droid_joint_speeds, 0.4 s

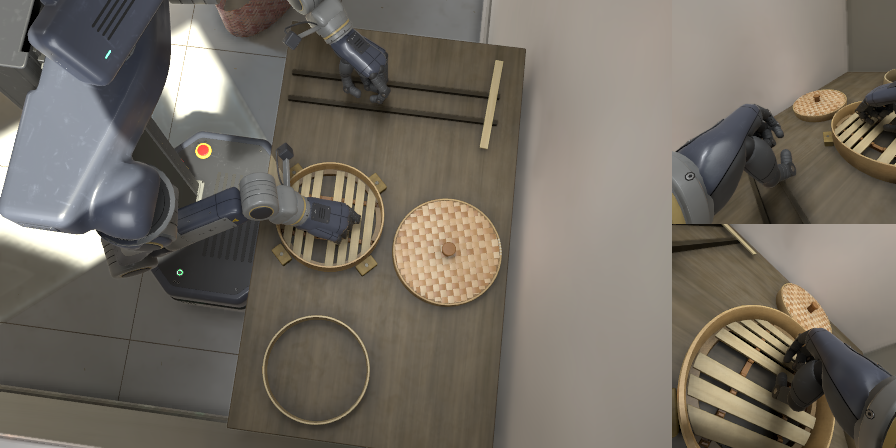R joints -9 -16 -18 126 -22 -72 22, 361 -104 26, 9 -1 -100, 100 3 9, 8, tips 18 30 106, 18 64 108, 7 44 74, -9 40 66, -21 39 59. L joints 97 55 -112 129 55 -36 19, 392 125 132, 19 -47 -86, -88 31 -36, 10, tips 17 -29 106, 17 -65 108, 6 -43 74, -10 -40 66, -21 -39 59. Torso joints 559. Base. Camera 425 -422 1463, -4 21 -98, 99 14 -1

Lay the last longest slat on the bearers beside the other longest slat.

[0.32, -0.10, 0.84, 0.35, 1.38, 0.06, -1.12, 0.91, 0.000, 0.000, 0.000, 0.000, 0.000, 0.000, 0.000, 0.000, 0.000, 0.000, 0.000, 0.000, 0.000, 0.000, 0.000, -0.65, 0.01, 0.49, -0.64, 0.26, -0.14, 0.07, 0.89, 0.000, 0.000, 0.000, 0.000, 0.000, 0.000, 0.000, 0.000, 0.000, 0.000, 0.000, 0.000, 0.000, 0.000, 0.000, 0.000, 0.000, 0.000, 0.000]
